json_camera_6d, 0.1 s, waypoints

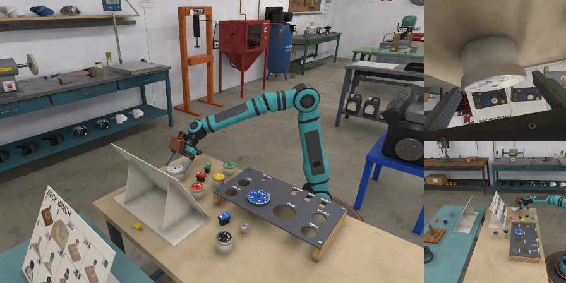R -183 127 1342, -48 84 -26, 78 27 -57, 109. Base. Camera 1603, -1 -90 -44
{"arm": {"position": [-0.183, 0.127, 1.342], "rotation": [0.408, 0.471, 0.782, 0.778, 0.269, -0.568], "gripper": 0.109}, "base": [0.000, 0.000, 0.000]}

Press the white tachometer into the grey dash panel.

{"arm": {"position": [-0.183, 0.126, 1.342], "rotation": [0.408, 0.470, 0.782, 0.778, 0.269, -0.568], "gripper": 0.081}, "base": [0.000, 0.000, 0.000]}
